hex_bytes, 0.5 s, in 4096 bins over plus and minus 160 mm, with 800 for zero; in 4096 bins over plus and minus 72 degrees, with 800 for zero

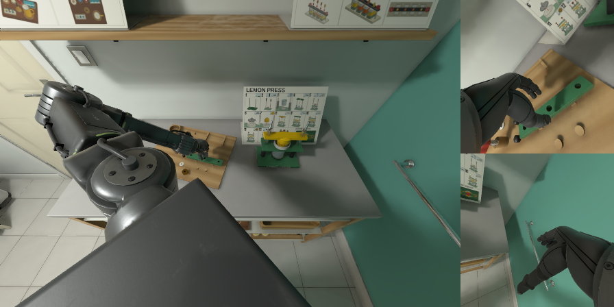R 501 256 67, 0 100 0, 74 0 67, 81, tips 13 -10 103, 18 89 104, 3 90 105, -11 90 102, -24 88 86. L -131 597 460, 0 100 0, -28 0 -96, 43, tips 13 -12 105, 20 -67 106, 5 -67 105, -8 -34 56, -18 -33 50. Base. Head 48 52. Camera 662, 0 79 61, 100 0 0

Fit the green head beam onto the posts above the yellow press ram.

80080080080080080000080080080080080080080080080080080080080080080080A7FF87B80080080078F800800800800800800800800800800800800800800800800800800800800
